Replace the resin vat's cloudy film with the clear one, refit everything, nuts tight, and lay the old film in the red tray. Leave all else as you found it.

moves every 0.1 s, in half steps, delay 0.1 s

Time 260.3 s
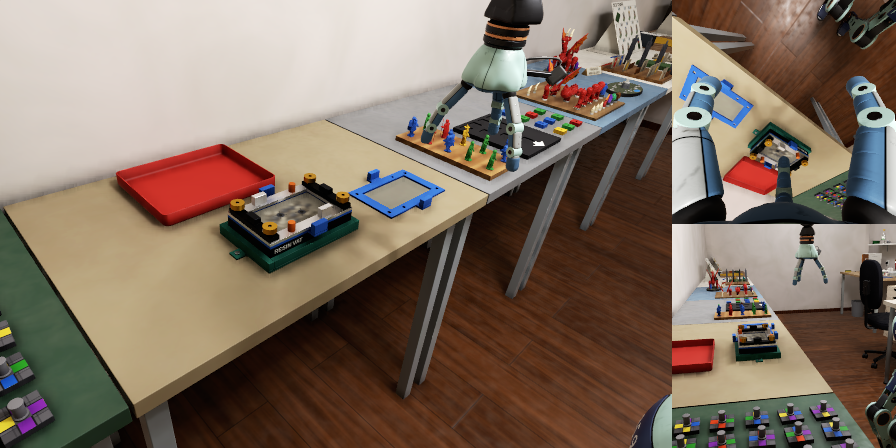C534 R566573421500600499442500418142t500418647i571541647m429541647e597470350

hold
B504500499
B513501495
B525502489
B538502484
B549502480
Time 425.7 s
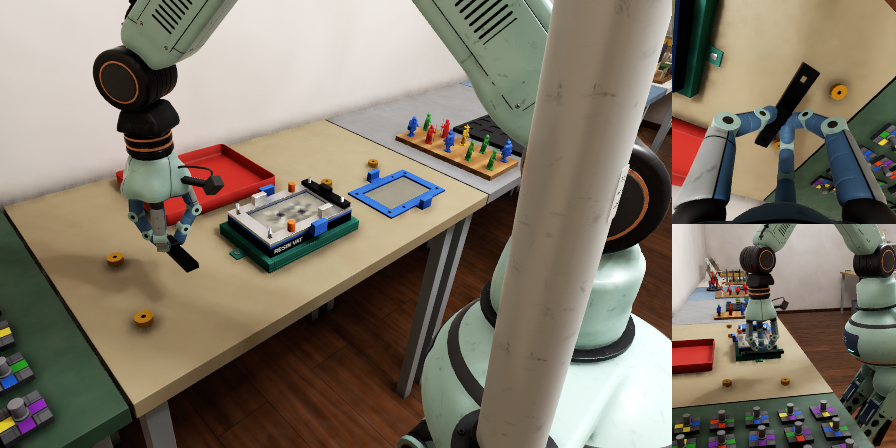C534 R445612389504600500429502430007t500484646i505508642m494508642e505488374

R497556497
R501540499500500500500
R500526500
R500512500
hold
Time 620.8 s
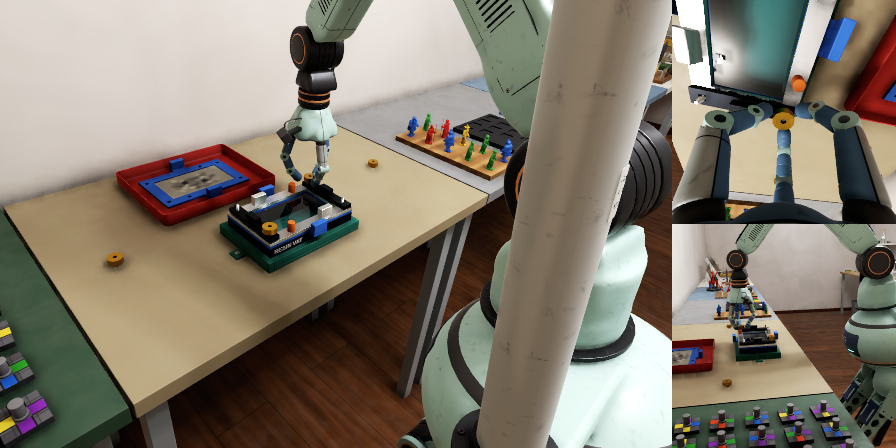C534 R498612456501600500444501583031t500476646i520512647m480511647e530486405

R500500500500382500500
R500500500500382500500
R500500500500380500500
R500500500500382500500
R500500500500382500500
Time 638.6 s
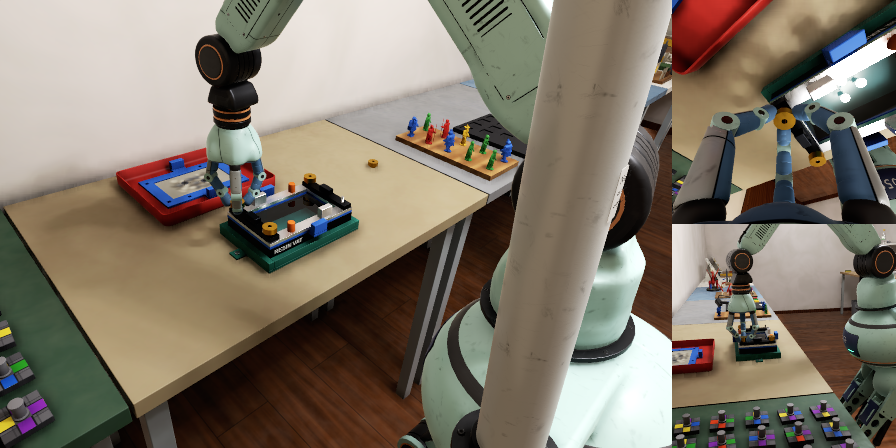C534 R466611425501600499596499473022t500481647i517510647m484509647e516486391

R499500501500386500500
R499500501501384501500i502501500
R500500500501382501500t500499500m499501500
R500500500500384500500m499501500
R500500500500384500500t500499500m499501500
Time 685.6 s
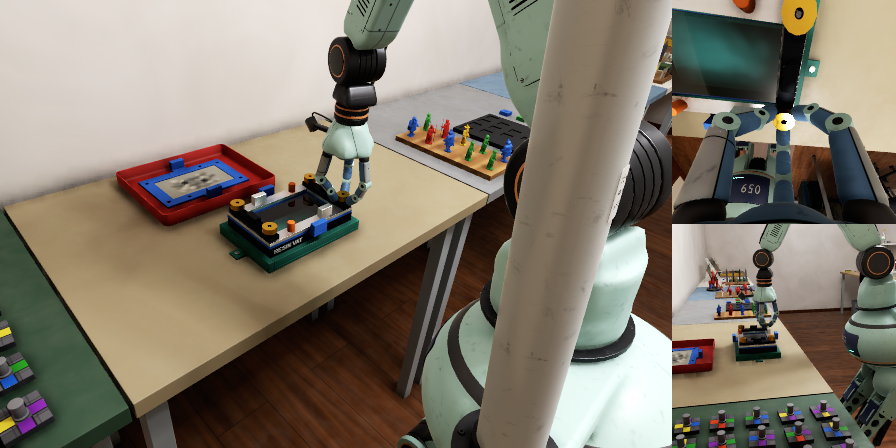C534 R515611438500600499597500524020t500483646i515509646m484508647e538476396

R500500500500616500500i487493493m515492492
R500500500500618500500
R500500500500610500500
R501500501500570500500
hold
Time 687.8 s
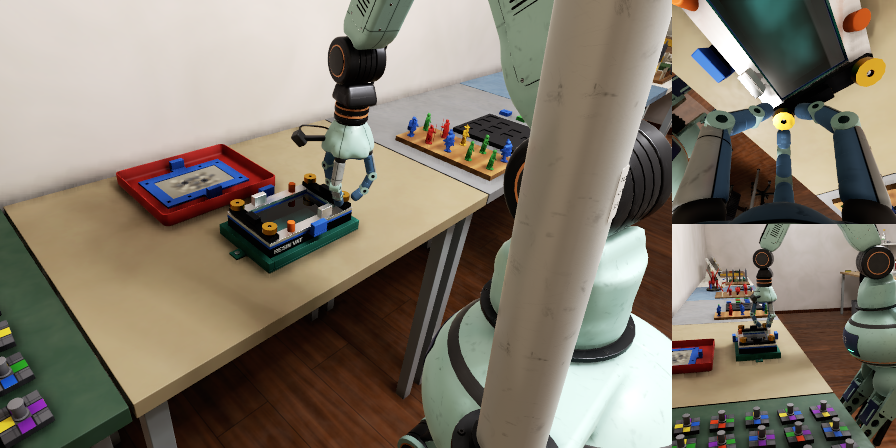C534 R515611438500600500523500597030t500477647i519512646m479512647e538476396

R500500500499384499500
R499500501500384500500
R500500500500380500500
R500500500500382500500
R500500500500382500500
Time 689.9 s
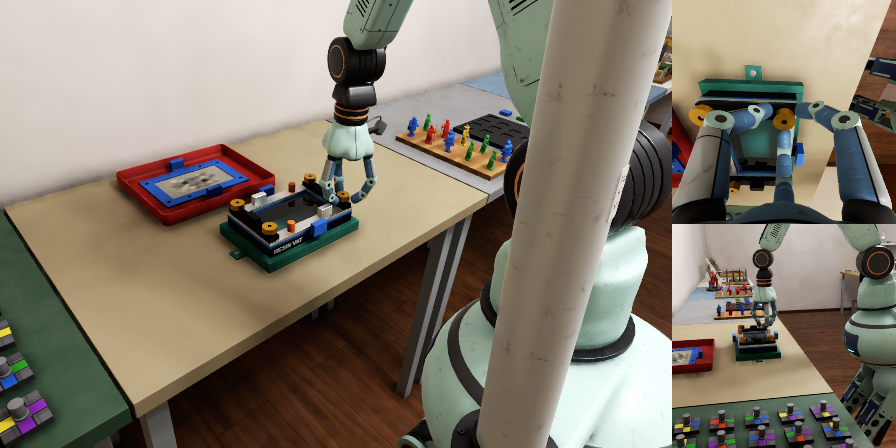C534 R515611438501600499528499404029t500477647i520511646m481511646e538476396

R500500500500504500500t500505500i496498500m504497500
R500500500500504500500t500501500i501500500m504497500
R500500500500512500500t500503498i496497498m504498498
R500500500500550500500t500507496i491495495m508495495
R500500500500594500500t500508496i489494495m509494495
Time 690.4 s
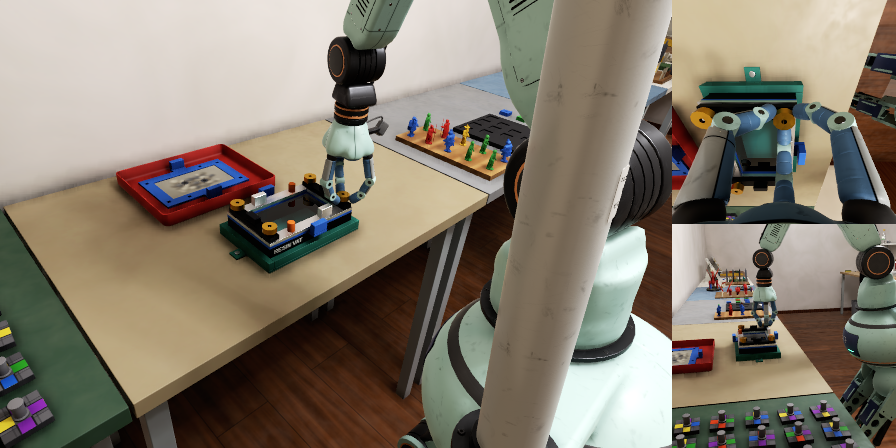C534 R515611438501600499522499402022t500481647i518510647m484510647e538476396

R500500500500614500500i489495495m509493495
R500500500500618500500t500509496i488495494m510493494
R500500500500618500500t500510496i487494494m511492494
R500498500500616500500i486494493m512491493
R500498500500618500500
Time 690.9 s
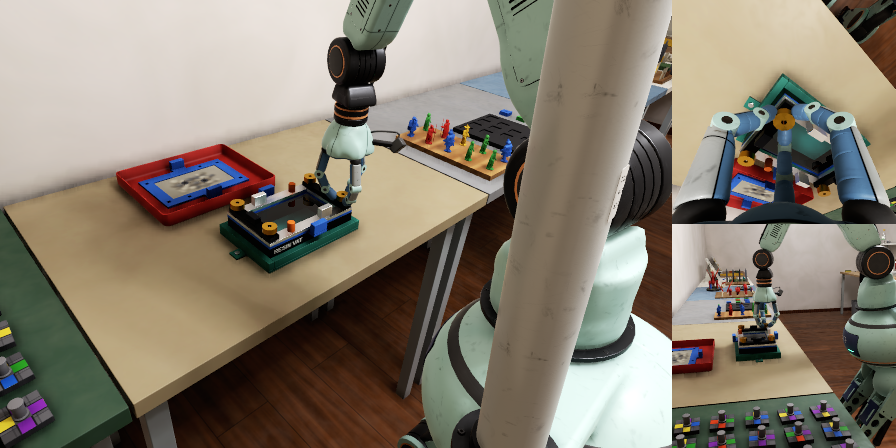C534 R515612438501600500429500430020t500482646i516509646m485510646e538476396

R500500500500618500500
R500500500500618500500
R500498500500618500500
R500500500500616500500
R500500500500618500500
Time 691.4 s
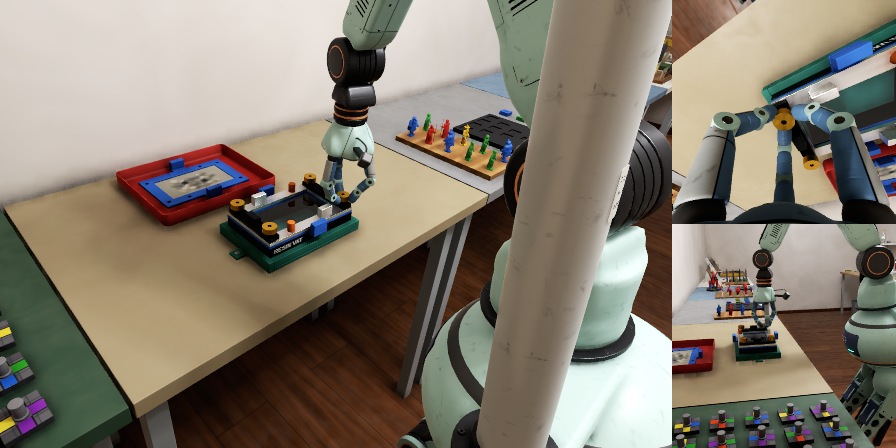C534 R515612438501600499406501533020t500482646i516509646m485509646e538476396

R500498500501620501500
R500500500501616501500
R500500500500616500500
R500498500500618500500
R500500500500618500500
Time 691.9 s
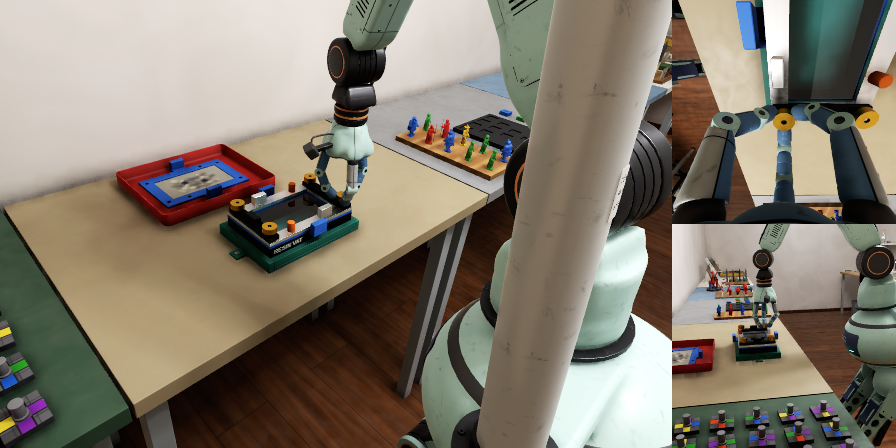C534 R515612438501600499488501599020t500482646i516509646m485509646e538476396

R500500500501618501500
R500498500501620501500
R500500500500620500500
R500500500500618500500
R500500500500618500500
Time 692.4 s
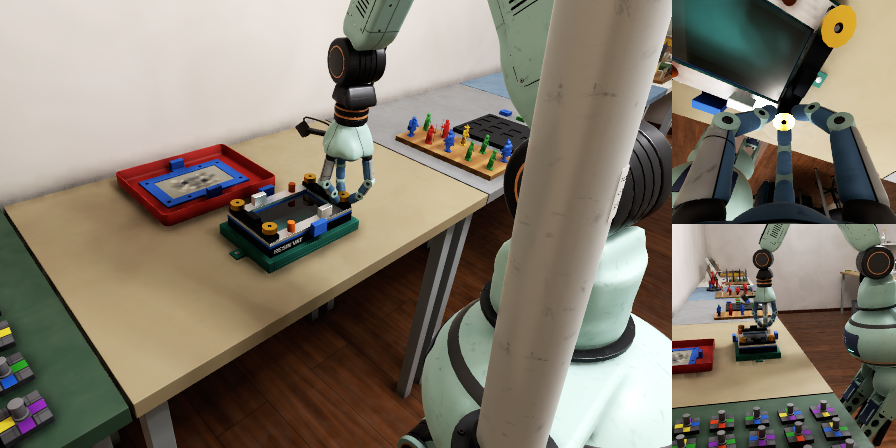C534 R515612438501600499584500554020t500482646i516509646m485509646e538476396

R500500500500616500500
R500500500500618500500
R500500500500616500500
R500500500500610500500
R500500500501570499500
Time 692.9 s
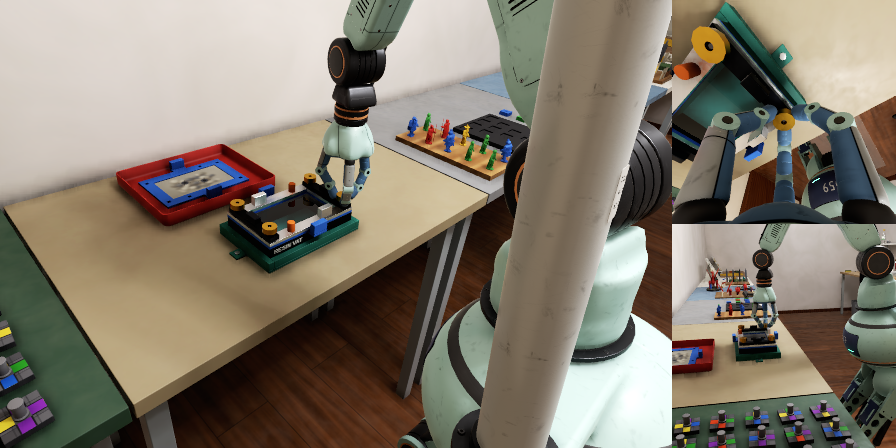C534 R515612438500600499586499448020t500482646i516509646m485509646e538476396

hold
R500500500500504500500t500508496i489496495m509492494
Rt500507497i491497497m507493496
hold
Rt500505498i493497497m506495497
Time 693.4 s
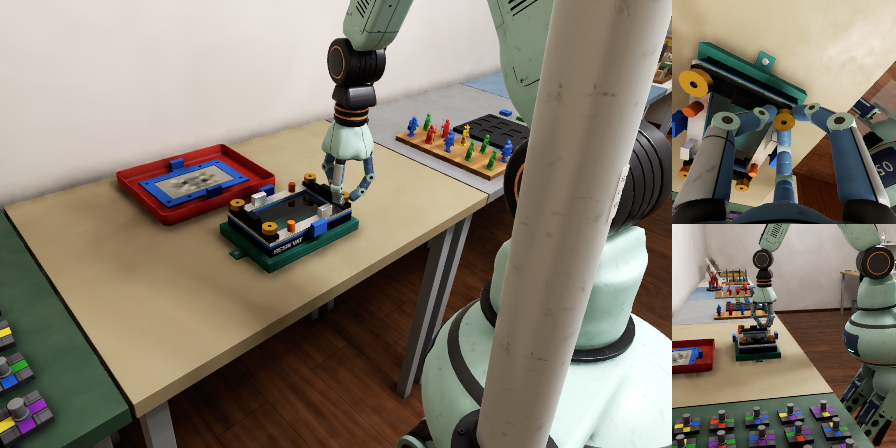C534 R515612438501600500566499424020t500482646i516510646m484509646e538476396

R500498500500498500500t500502499i498499499m502498499
R500498500500488500500t500499500i501500500m499501500
R500500500500448500500t500497500i503501500m498502500
R500500500500406500500t500497500i503501500m498502500
R500500500500386500500
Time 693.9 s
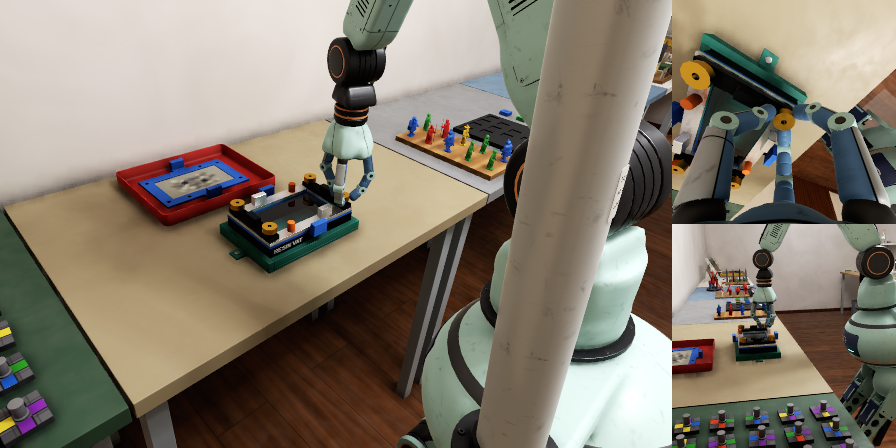C534 R515612438501600500584499446025t500480647i518510646m482510646e538476396

R500500500500384500500i500501500
R500500500500382500500t500499500i500501500m499500500
R500500500500380500500t500499500i501500500m499500500
R500500500500382500500t500499500i501500500m499500500
R500500500500382500500t500499500
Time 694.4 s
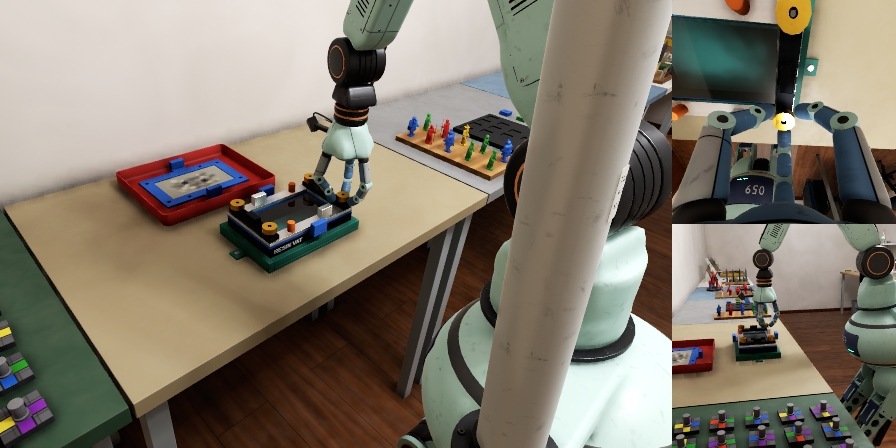C534 R515612438501600500591500541029t500478647i519512646m481511647e538476396

R500500500500384500500m499500500
R500500500500382500500
R500500500499380499500
R500500500499382499500i502500501
R499500501500382500500
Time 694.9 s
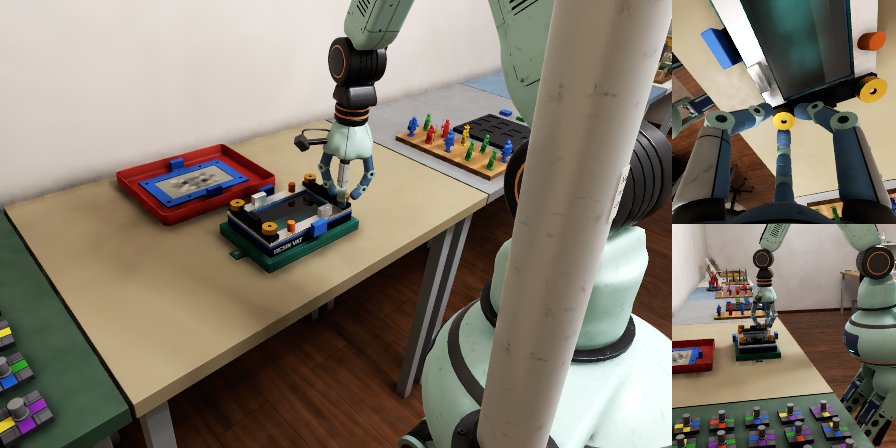C534 R515611438501600499503500600030t500477647i519511646m480511647e538476396

R500500500500382500500i501500500
R500500500500382500500
R500500500500384500500
R500500500500384500500
R500500500500382500500
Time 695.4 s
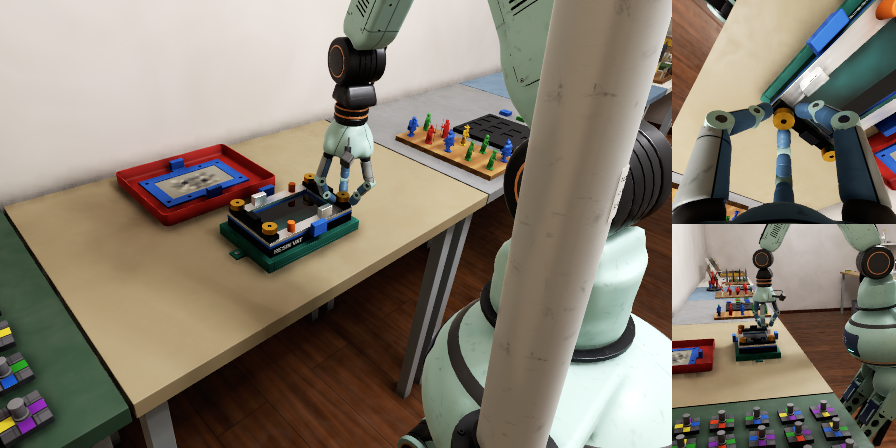C534 R515612438500600499411501545031t500477647i520512647m480511647e538476396

R500500500500382500500
R500500500500382500500
R499500501500384500500m499502500
R499500501501384499500
R500500500501382499500
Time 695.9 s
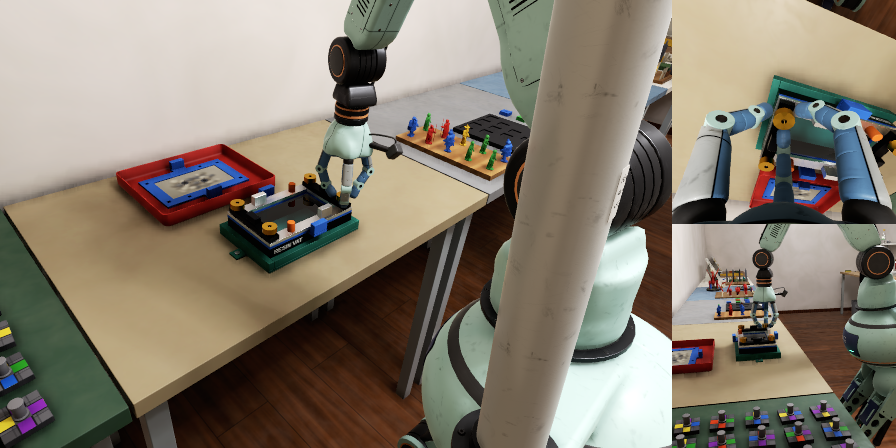C534 R514611438500600499420500439030t500477647i520512647m480511646e538476396

R501500499500382500500
R500500500500384500500
R500500500500392500500
R500500500500432500500
R500500500500476500500
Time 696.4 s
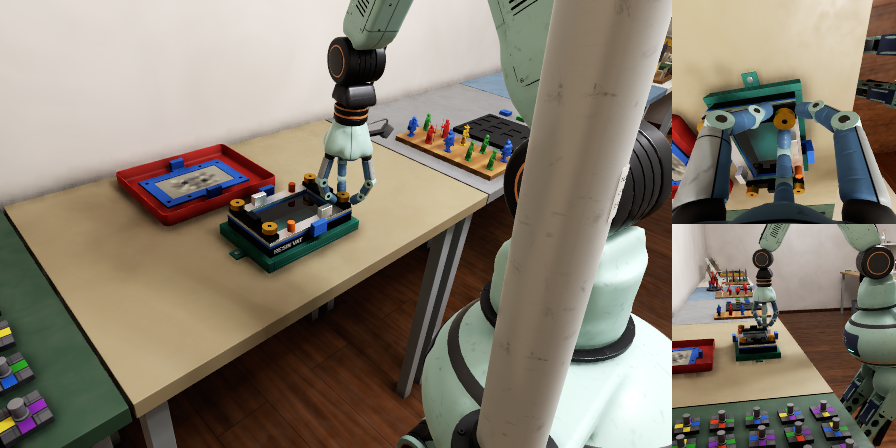C534 R515611438501600499518499402031t500477647i520512647m480512646e538476396

hold
hold
Rt500505500i496498500m503498500
R500502500500502500500
R500502500500504500500t500505500i496498500m504498500
R500500500500504500500t500501500i496498500m504498500
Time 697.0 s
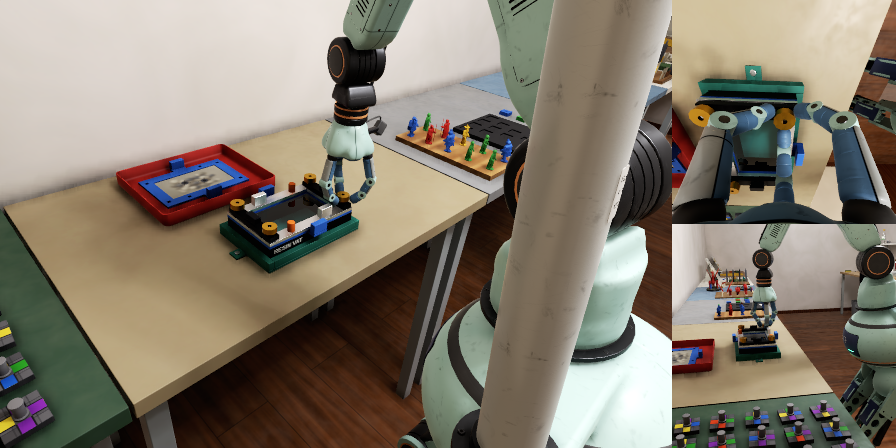C534 R515612438501600499527499404025t500480647i518510647m481511646e538476396

R501500499500504500500t500499500i499500500m504498500
R501500499500512500500t500502499i498499499m501499499
R500500500500552500500t500507497i493496496m505497497
R500500500500594500500t500510496i490494495m509495495
R500500500500614500500i489495495m509494495
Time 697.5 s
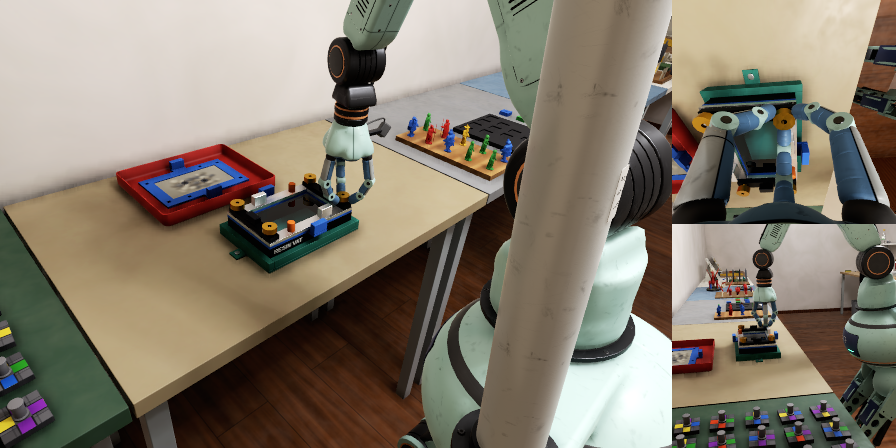C534 R515612438501600499509499400022t500481647i516509647m484510646e538476396

R500500500500616500500t500510496i488494494m510493495
R500500500500618500500t500511495i487494493m511492494
R500500500500618500500i486493493
R500500500500618500500
R499500499500616500500
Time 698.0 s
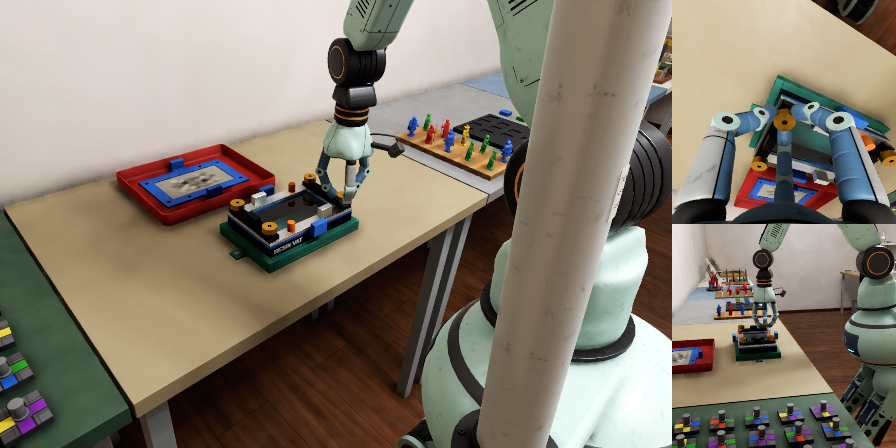C534 R515612438501600500410501457020t500482646i516508646m485510646e538476396

R500500500500618500500
R499500501500618500500
R499500501500616500500
R499500501501618501500
R499500501501618501500
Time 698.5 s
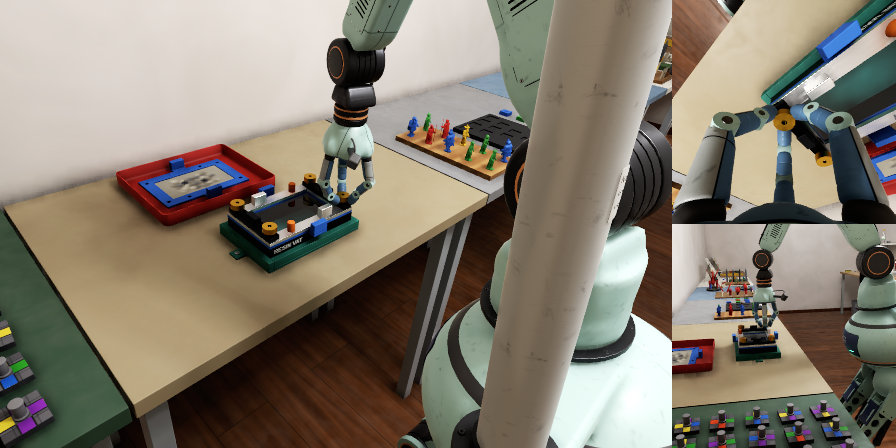C534 R515612438501600499415501553020t500482646i516508646m485509646e538476396

R499500501500618500500
R501500501500618500500i487495494m511491494
R501500501501616501500
R501500501501618501500
R501500501500618500500
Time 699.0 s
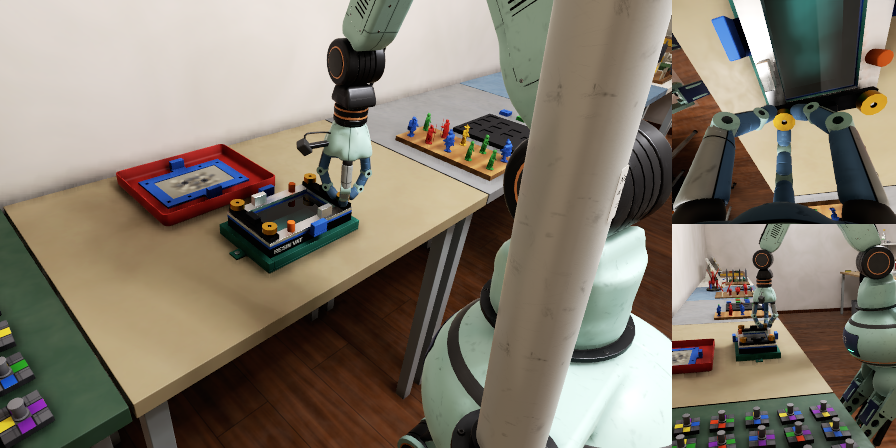C534 R515612438501600500510500599020t500482646i516508646m485509646e538476396

R500500500500616500500
R500500500500618500500
R501500501500618500500
R501500501500618500500
R500500500500618500500
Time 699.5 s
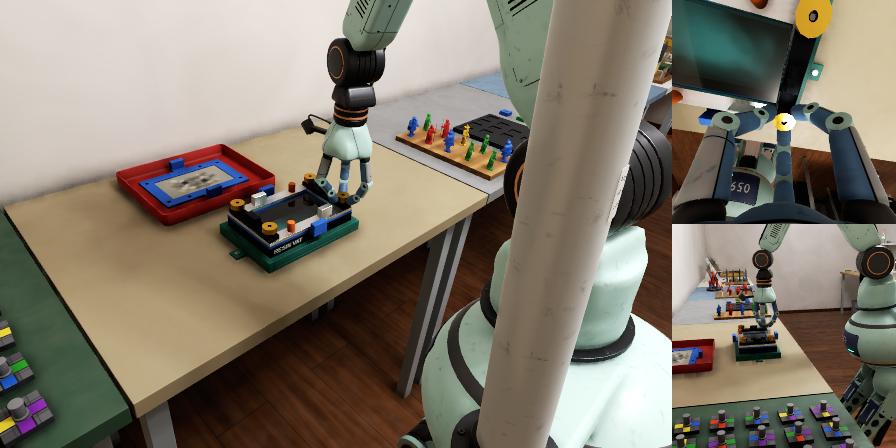C534 R514612438501600499594500534020t500482646i515508646m484509646e538476396

R500500500500618500500
R501500499501618499500
R501500499501610499500
R500500500500566500500
R500500500500524500500
